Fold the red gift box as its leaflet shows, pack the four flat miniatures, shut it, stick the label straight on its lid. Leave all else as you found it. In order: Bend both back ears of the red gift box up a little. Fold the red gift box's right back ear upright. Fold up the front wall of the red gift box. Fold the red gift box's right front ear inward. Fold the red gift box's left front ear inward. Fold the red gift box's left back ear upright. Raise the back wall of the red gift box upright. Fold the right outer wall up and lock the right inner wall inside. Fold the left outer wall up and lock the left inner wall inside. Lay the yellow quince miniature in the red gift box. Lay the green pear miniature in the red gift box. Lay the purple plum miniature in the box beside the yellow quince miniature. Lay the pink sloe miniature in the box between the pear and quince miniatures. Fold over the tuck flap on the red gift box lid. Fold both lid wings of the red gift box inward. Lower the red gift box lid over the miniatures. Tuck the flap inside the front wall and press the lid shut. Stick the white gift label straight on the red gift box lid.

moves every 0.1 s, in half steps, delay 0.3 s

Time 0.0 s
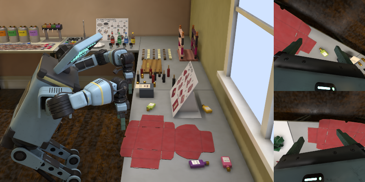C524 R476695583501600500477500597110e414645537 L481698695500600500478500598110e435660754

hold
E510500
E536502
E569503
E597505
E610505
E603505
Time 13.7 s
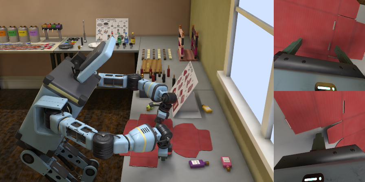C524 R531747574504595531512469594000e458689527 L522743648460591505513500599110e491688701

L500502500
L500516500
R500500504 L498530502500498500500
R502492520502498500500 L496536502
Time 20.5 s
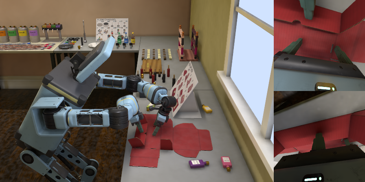C524 R504743638534594496512500599000e475677567 L522747648461592505512500599110e491690701

R456456501500500486500e496460500
R434458499498500488500
R424478478500500504500
R423502450502500520500
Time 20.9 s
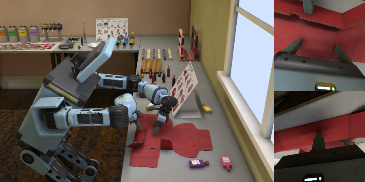C524 R501739639540592496512500599000e475675566 L522747648460592505512500599110e491690701

R438512425503500526500
R456518411503500526500e474510403
R468520403503500524500
R474520401500500522500
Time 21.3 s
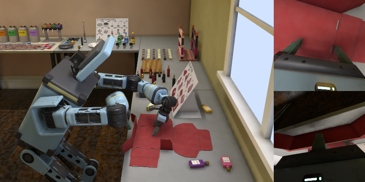C524 R484735631536593496512500599000e473671561 L522747648460592505512500599110e491689701

R476520402500500520500
R478522402500500520500e440512405
R500518416502500522500e442508421
R529514429502500522500
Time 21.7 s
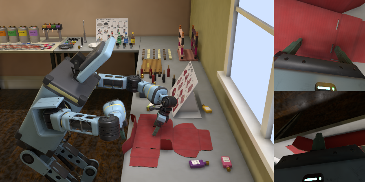C524 R476739610520598498511500599000e466674538 L522747648460592505512500599110e491690701

R551512443500500518500
R567508459500500512500
R578502482500500506500
R582502504500500502500
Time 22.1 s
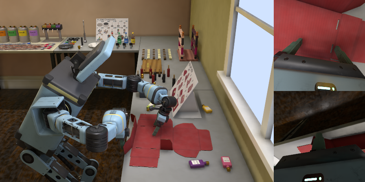C524 R480743591503600500511500599000e453677520 L522747648460592505512500599110e491689701

R575502532506500500500e537500543
R561502555512500498500
R539500569522500498500
R516502576532500497500
